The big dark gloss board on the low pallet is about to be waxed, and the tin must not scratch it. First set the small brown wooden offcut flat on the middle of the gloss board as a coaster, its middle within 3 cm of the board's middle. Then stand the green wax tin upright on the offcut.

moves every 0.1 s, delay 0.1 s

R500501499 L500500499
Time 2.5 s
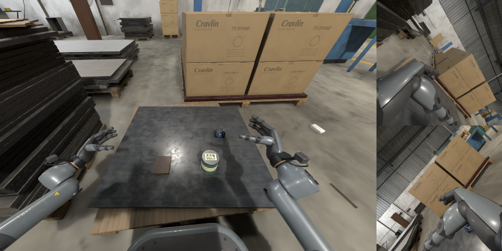C543 R563581340423497563563495577096t517487622i529606624m506607625r482607621e598604205 L414604347592495539539497408096t517513622i529394624m506393625r482393621e382581220

R500504499 L500503499
R500510499e502510505 L500510499e500511504
R501517500e503518505 L501517499e500519504
R501518500e504520505 L501518500e500520503
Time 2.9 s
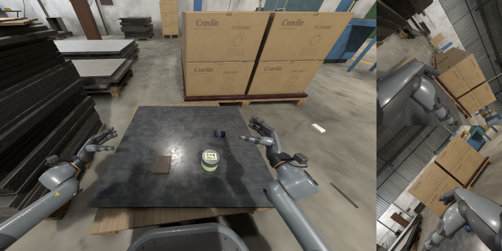C543 R557590343423498564564495576096t517487622i529606624m506607625r482607621e589612207 L407613351592495538538497407096t517513622i529394624m506393625r482393621e374589225

R500513499e503515505 L500512500e500515504
R500507499e503507505
L500501499
hold
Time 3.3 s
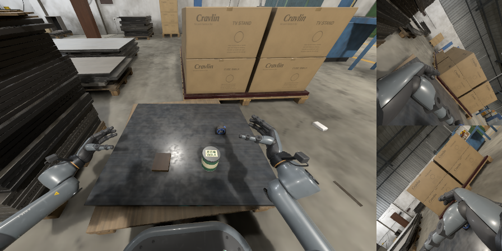C542 R560584341423498564564495577096t517487622i529606624m506607625r482607621e594607205 L411607348592495539538497408096t517513622i529394624m506393625r482393621e378584222

hold
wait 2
Lt500504499i501495498m500498499
Lt500512494i501491495m500491495r499495497
Lt500519489i502483489m500483489r499487492
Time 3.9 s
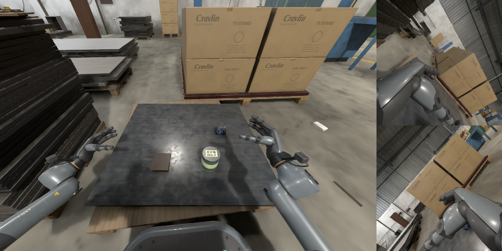C542 R560584341423498564564495577096t517487622i529606624m506607625r482607621e594607205 L411607348592495539538497408096t517518620i529390622m506390623r482392620e378584222

Lt500519487i502481486m500482487r498484489
Lm500489491r498484488
Lt500506494i501492492m500492493
Lm500495496r499493494
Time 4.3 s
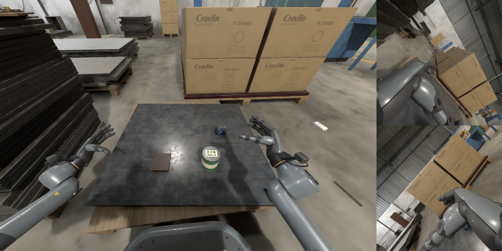C542 R560584341423498564564495577096t517487622i529606624m506607625r482607621e594607205 L411607348592495539538497408096t517536607i532371608m506372610r480373607e378584222

hold
L502502499500500501500t500497502i499505504m500504503r500504504
L507507499501502503500t500494507i499511509m500510509r501511509
L512513500502504506500t500488510i499512510m500512510r501512510
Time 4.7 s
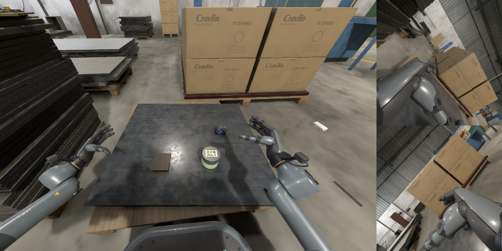C542 R560584341423498564564495577096t517487622i529606624m506607625r482607621e594607205 L412609348593497537537498407096t517534609i531375611m506374612r480375609e379584222

L516517501502506509500t500492506i499505504m500507506r501506504
L519520501502508512500t500495503i499505504m500505504r500504503
L519520501503509514500t500498501i500503502m500503502
L519520500503509514500m500502501
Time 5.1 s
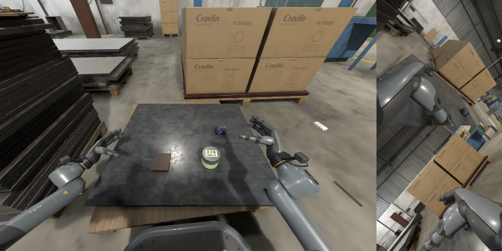C542 R560584341423498564564495577096t517487622i529606624m506607625r482607621e594607205 L420617348596512527526507404096t517525616i530383618m506383619r481383615e378585228

L519519500503509514500t500499500
L518518501503510514500t500499500
L517518501503510515500t500499500
L517518500503509515500t500501500i500502501m500501500
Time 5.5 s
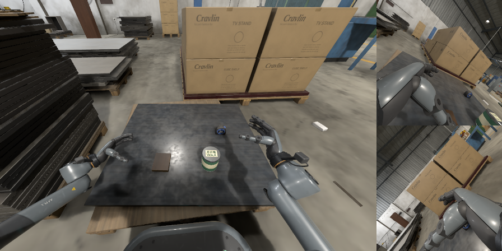C542 R560585341423498564564495577096t517487622i529606624m506607625r482607621e594607205 L428626348594531514510516402096t517524617i530384618m506383619r481383616e378584236

L518518500503509514500t500499500i500501500m500500499
L520519501503509514500i500500499m500499500
L521520501503509514500i500499499m500499500
L521521500502509514500i500499500
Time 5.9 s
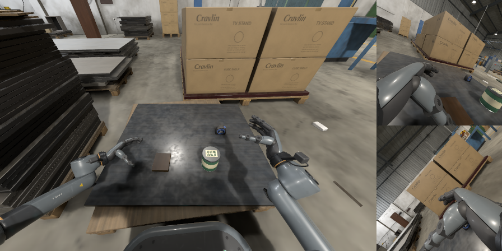C542 R560584341423498564564495577096t517487622i529606624m506607625r482607621e594607205 L436636349586550504492520402096t517522617i530385618m506383619r481383616e379584243

L520520500502508512500
L518518500502506509500
L510511500501503505500
hold
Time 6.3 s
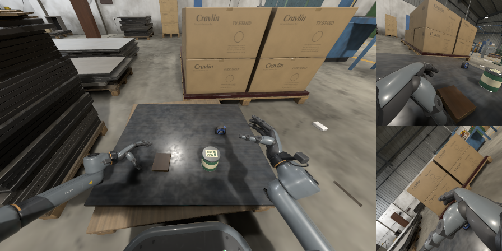C542 R560585341423498564564495577096t517487622i529606624m506607625r482607621e594607205 L443643349579561497481520404096t517522617i530385618m506383619r481383616e381585248

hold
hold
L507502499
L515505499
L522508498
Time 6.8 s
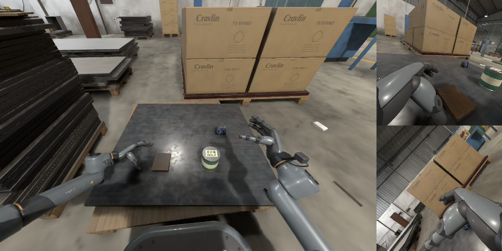C542 R560584341423498564564495577096t517487622i529606624m506607625r482607621e594607205 L445644349579561497481520404096t517522617i530385618m506383619r481383616e382586249

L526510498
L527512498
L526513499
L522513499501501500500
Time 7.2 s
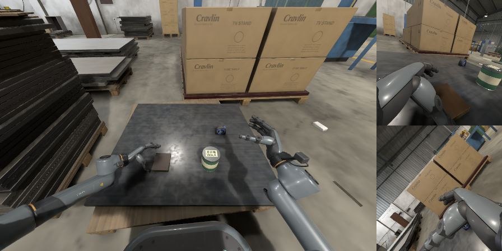C542 R560584341423498564564495577096t517487622i529606624m506607625r482607621e594607205 L454648348579561497481520404096t517522617i530385618m506383619r481383616e384590250

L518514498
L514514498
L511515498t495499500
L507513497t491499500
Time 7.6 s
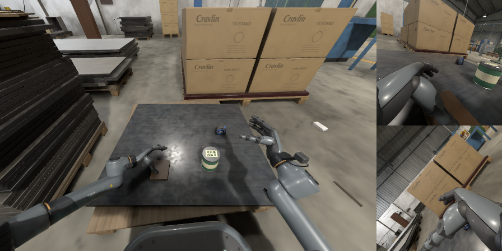C542 R560584341423497564564495577096t517487622i529606624m506607625r482607621e594607205 L462652349579561495479519404096t525524616i530385618m506383619r481383616e388594254

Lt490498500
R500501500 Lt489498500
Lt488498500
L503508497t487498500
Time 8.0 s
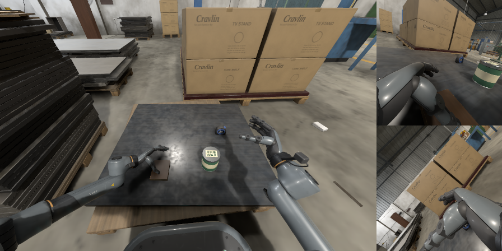C542 R560584341423497564564495577096t517487622i529606624m506607625r482607621e594607206 L463653349579561494479517404096t526523616i530385618m506383619r481383616e388593254

L503502497504498500500t485498500
L502494496t484498500
L500487491t483498499
L496485484504498500500t487498499
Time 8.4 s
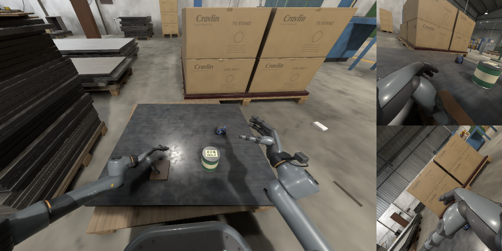C542 R560585341423498564564495577096t517487622i529606624m506607625r482607621e594607205 L464650347578562495480518404096t515522617i530385618m506383619r481383616e386591252

L494491476503498499500t497500500
R501501499 L494501472t507502500
R500501500 L498512479t510502501
R501501499 L504518490t507501500
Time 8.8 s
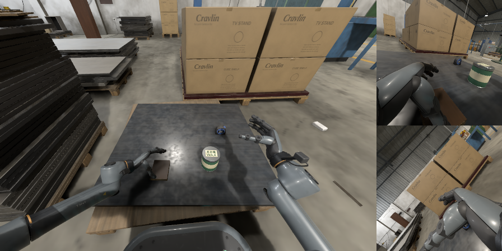C542 R560584341423498564564495577096t517487622i529606624m506607625r482607621e594607206 L462648337579562498482521404096t512522616i530385618m506383619r481383616e383592241

L506518496500500500500
R500501499 L505514498t501500500
L503508500
L501503500
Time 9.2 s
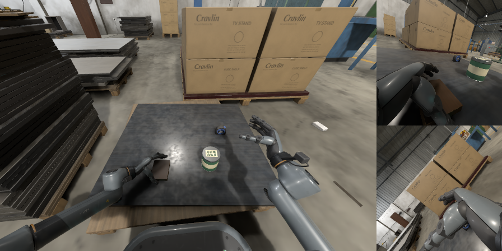C542 R560584341423498564564495577096t517487622i529606624m506607625r482607621e594607205 L464655336579561498482521404096t517522617i530385618m506383619r481383616e386596241

hold
hold
Lt502505499r501508505
Lt504506498r502520506
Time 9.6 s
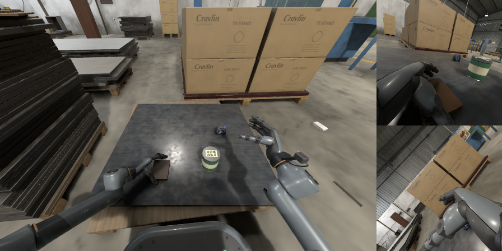C542 R560584341423498564564495577096t517487622i529606624m506607625r482607621e594607205 L464655336579562498482520404096t519523617i530385618m506383619r481385617e386596241

Lt504506498r502520505
Lt499498501r500499501
Lt496486506
Lt495476506
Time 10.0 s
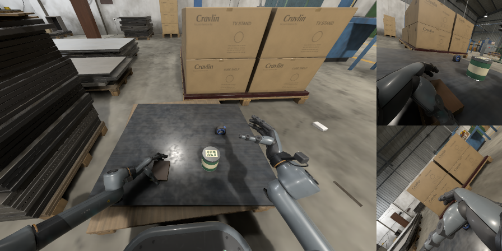C542 R560584341423498564564495577096t517487622i529606624m506607625r482607621e594607205 L464655336579562499482521404096t520521619i530385618m506383619r482392621e386596241

Lt493469505r501506500
Lt490468501r501513503
Lt492468498
hold
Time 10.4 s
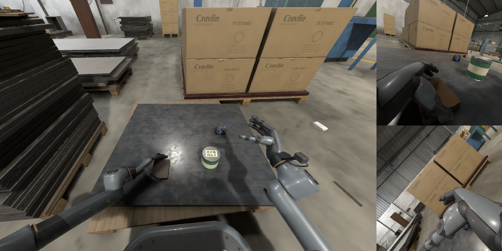C542 R560584341423498564564495577096t517487622i529606624m506607625r482607621e594607205 L464655336579562498482520404096t518504622i530385618m506383619r481388619e386596241

Lt494473499r502517505
Lt494475499r502519505
hold
L500501500
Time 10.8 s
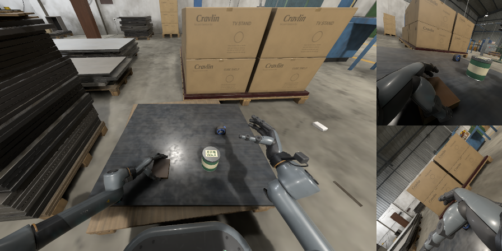C542 R560584341423498564564495577096t517487622i529606624m506607625r482607621e594607205 L464655336579562498482520404096t518502622i530385618m506383619r481386618e386596241

L500500500
L500499500
L500497500
L500494500
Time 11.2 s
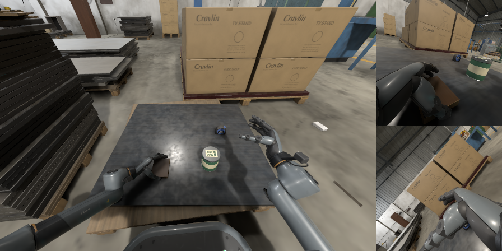C542 R560584341423498564564495577096t517487622i529606624m506607625r482607621e594607205 L464654335579562498482520404096t516500623i530385618m506383619r481384617e386595241

L500491500
L500485501
L501479503
L505478509
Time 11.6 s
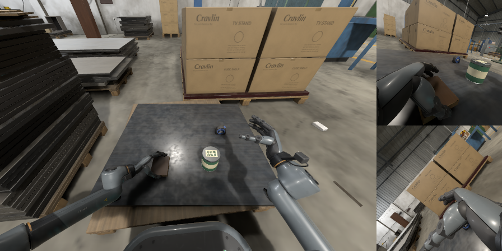C542 R560584341423498564564495577096t517487622i529606624m506607625r482607621e594607205 L464648336579562498482521404096t516500623i530385618m506383619r481384617e383592241

L507481513
L506489509
hold
L500500500
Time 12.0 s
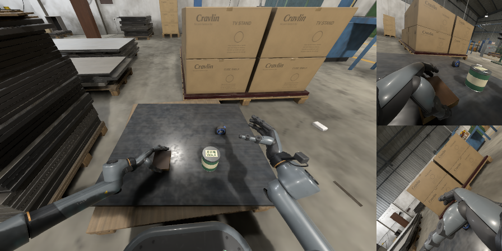C542 R560584341423498564564495577096t517487622i529606624m506607625r482607621e594607205 L466643340579562498482521404096t516500623i530385618m506383619r481384617e383589245

hold
L501500501
L507500509500497500500
L513501519500494500500
L519501527500492500500
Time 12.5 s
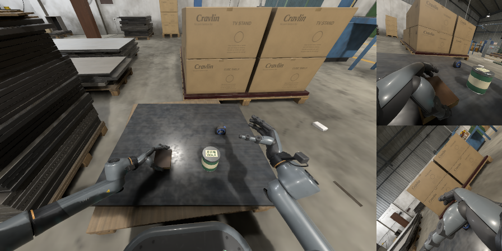C542 R560584341423498564564495577096t517487622i529606624m506607625r482607621e594607205 L469643344579561502486520403096t516500623i530385618m506383619r481384617e385591248

L523500532500489500500
L525500536500486500500
L527500539500484501500
L528500539500483501500
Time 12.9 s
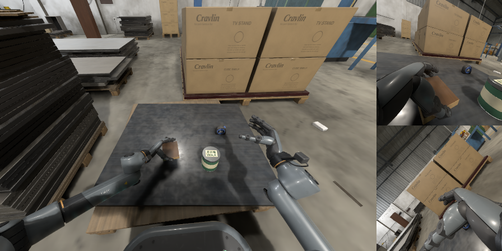C542 R560584341423498564564495577096t517487622i529606624m506607625r482607621e594607205 L478643358578561514502520402096t516500623i530385618m506383619r481384617e392598254

L528500538500482500500e544526520
L527500539500482500500
L528500540500482501500
L528500539500483501500
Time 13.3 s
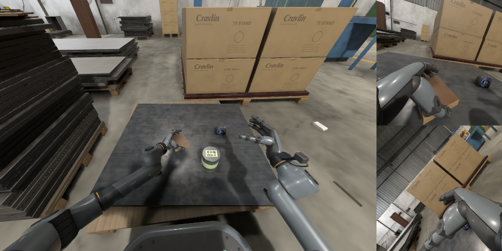C542 R560585341423498564564495577096t517487622i529606624m506607625r482607621e594607205 L492644379570562535530519407096t516500623i530385618m506383619r481384617e416611265

L527501538500485500500
L523506534500488500500e558502520
L519512527501492501500e550496518
L512518517501496501500
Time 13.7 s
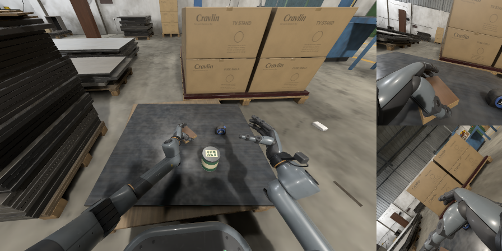C542 R560585341423498564564495577096t517487622i529606624m506607625r482607621e594607205 L502646394563562547546519413096t516500623i530385618m506383619r481384617e439612273

L507522508
L502520502500499500500
L500514499
L499506498
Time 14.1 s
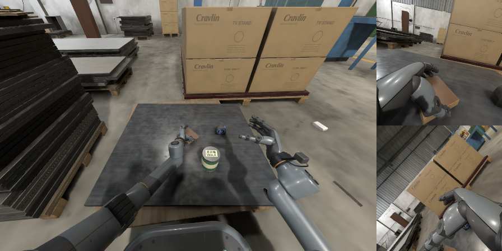C542 R560585341423498564564495577096t517487622i529606624m506607625r482607621e594607205 L504655397562562548547519414096t516500623i530385618m506383619r481384617e448611274

L499501498
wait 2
Lt497489500r501510504
L499499499t500501500r500500501
L499498499i500499499m500499499r500499500
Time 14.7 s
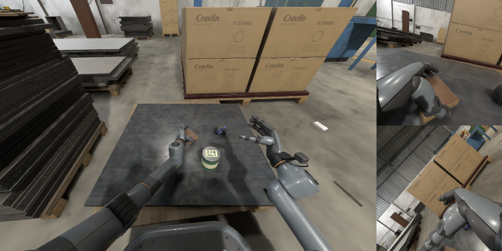C542 R560585341423498564564495577096t517487622i529606624m506607625r482607621e594607205 L503655397562562548547519414096t516499623i530385618m506383619r481383616e449611274

L499497498t500502500i500498499m500498499r500500499
L498492497t500501500i500497498m500497498r500500499
L496486497t500502500i500496497m500496497r500498498
L494479493t500510499i501492493m500492493r499494495
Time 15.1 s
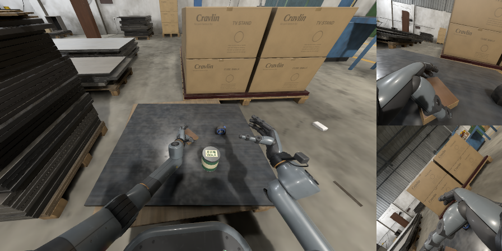C542 R560585341423498564564495577096t517487622i529606624m506607625r482607621e594607205 L503653396562562548547519414096t516503623i530382616m506380617r481382615e446612273

L493476486t501515496i501492494m500493494e474504494
L495481472499501499500t501515494i500496497m500497497r500498498e470508484
L496488458i500501501m500501501r500502501e471512474
L498491451500500498500i500504503m500503503r500504503e467508474
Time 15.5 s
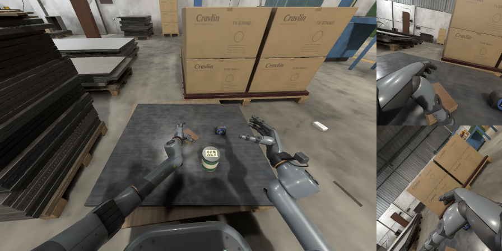C542 R560585341423498564564495577096t517487622i529606624m506607625r482607621e594607205 L500644387563562547547518413096t517518618i531375611m506374612r480377611e433616265

L501491449500500498500i499504503m500504503r501505503e462500481
L505491448500501498500i499504503m500504503r501505503e462494487
L508490449499502497500i500504503m500504503r500505503e468493488
L510489450499502497500i499504503m500505503e473491492
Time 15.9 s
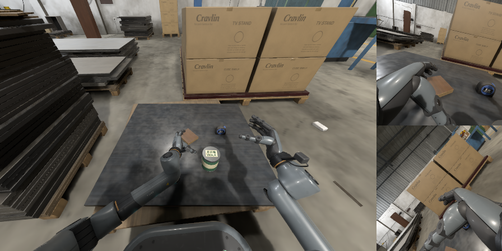C542 R560584341423498564564495577096t517487622i529606624m506607625r482607621e594607205 L501640364565560547547516413096t517521617i531380614m506378615r481383615e417615257

L513488451500501497500i499505503m500505503e475488500
L514488454500501498500t500500501i500504503m500504503e482489503
L515488458e489493502
L514489464500501499500e493493506
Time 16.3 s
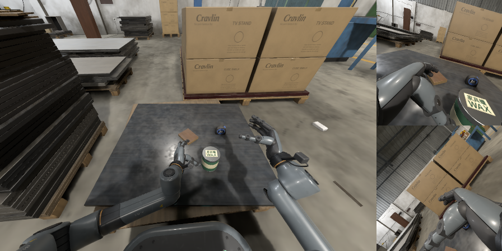C542 R560584341423498564564495577096t517487622i529606624m506607625r482607621e594607205 L507634343567559545546514412096t517522617i530385618m506384619r481385616e408611256

L511492472500501498500e494491511
L506496485e496493509
Le500497505
L501500500
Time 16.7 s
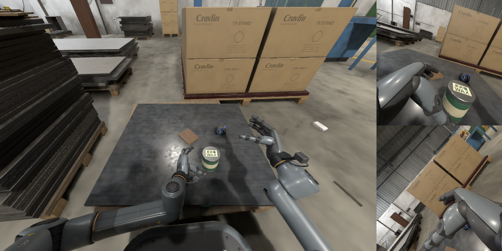C542 R560584341423498564564495577096t517487622i529606624m506607625r482607621e594607205 L511632334569558544546513412096t517521618i530386619m506385620r481385616e406609259

hold
L502501501
L508504505
L515507509
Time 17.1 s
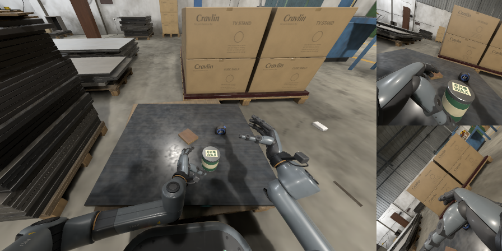C542 R560584341423498564564495577096t517487622i529606624m506607625r482607621e594607205 L511632334569558544546513412096t517521618i530386619m506385620r481385616e408609259

L521510513
L524512516e526505516
L525513517e527503517
L524513516
